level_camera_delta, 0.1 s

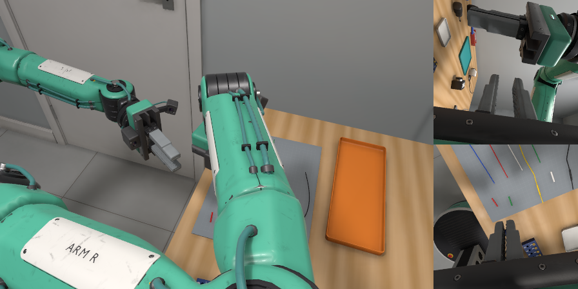R 21 550 424, 1 100 1, 86 0 -51, 3. L -74 493 428, 61 0 -79, 0 -100 1, 20. Camera 1506, 1 73 69, 100 -1 0

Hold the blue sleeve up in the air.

R478473497500517500502 L500500500500500500500
